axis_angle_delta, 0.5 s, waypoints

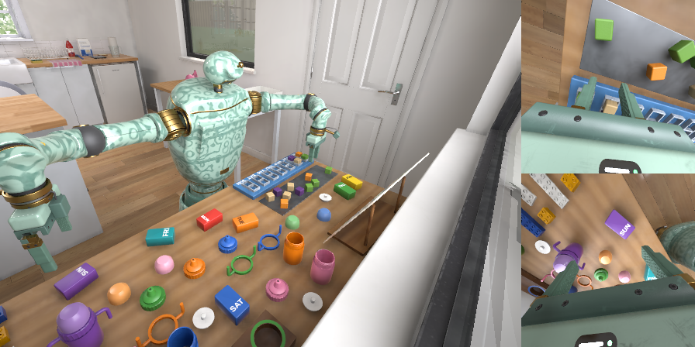R 417 -709 983, 1 0 -100, -87 49 0, 110. L 505 254 871, 0 0 -100, 7 -100 0, 40. Base. Camera 991 -730 1411, -54 66 -51, 76 65 4

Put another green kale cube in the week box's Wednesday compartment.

right position: 0.0 0.0 0.0
left position: 7.4 2.9 -1.6; rotation: 0.04 -0.04 1.00 8.4
base: 0.0 0.0 0.0
